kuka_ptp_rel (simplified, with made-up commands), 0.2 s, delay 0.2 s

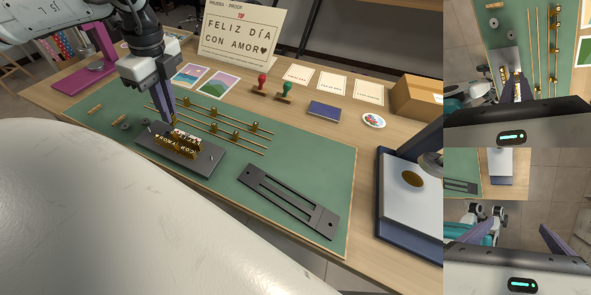R joints 169 70 -124 117 -49 115 -131, 270 -336 1039, 0 0 -100, 0 -100 0, 128. L joints 106 82 -92 125 -81 100 -39, 339 354 854, 1 0 -100, 99 12 1, 13. Torso joints 217. Base. Head 35 53. Camera 131 43 1178, 49 35 -80, 58 -82 0

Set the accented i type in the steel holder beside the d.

R: PTP_REL {A1 0.06, A2 0.03, A3 0.02, A4 0.05, A5 0.04, A6 0.03, A7 0.05}
L: PTP_REL {A1 -1.72, A2 0.74, A3 -0.96, A4 0.71, A5 -1.83, A6 -2.01, A7 -0.28}
L: GRIP(7.1)
